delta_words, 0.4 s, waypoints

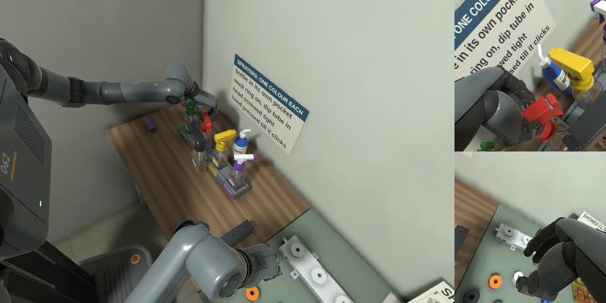R 113 617 166, 0 100 0, 93 0 37, 33, tips 17 22 123, 26 72 124, 6 71 124, -15 71 121. L -18 688 737, -1 100 0, -96 -1 -28, 18, tips 17 -28 123, 25 -63 124, 6 -63 124, -14 -62 120. Base. Camera 907, 7 77 64, 100 -9 0

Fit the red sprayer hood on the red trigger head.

R right 2 down 1 away 2 tipaway 0t500500500i500500500m500500500r500500500 L left 1 down 5 away 1 tipnear 1 tipleft 1 close 14t504465485i498521492m500510497r500505498 B500500500
